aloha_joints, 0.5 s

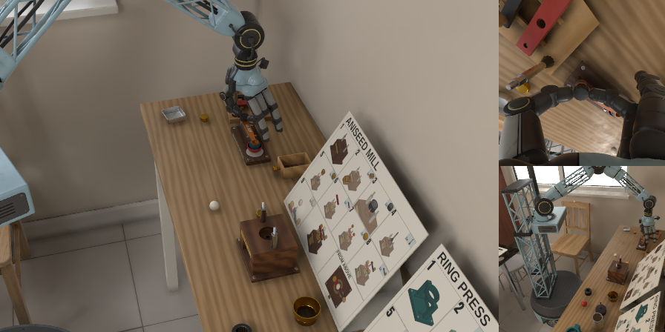R joints -24 59 -34 81 38 52 54, 844 50 57, 0 0 -100, 25 -97 0, 23, tips 0 -25 158, 30 99 175, 0 21 160, -30 97 175. Torso joints 570. Camera -75 -1192 1156, 46 61 -64, 80 -59 1
[-0.422, 1.037, -0.598, 1.412, 0.670, 0.903, 0.944, 0.15, 0.000, -0.025, 0.158, 0.030, 0.099, 0.175, 0.000, 0.021, 0.160, -0.030, 0.097, 0.175, 0.570]

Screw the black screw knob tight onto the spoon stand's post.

[-0.377, 1.015, -0.520, 1.411, 0.589, 0.875, 0.654, 0.21, 0.000, -0.032, 0.158, 0.030, 0.101, 0.174, 0.000, 0.027, 0.160, -0.030, 0.099, 0.174, 0.570]
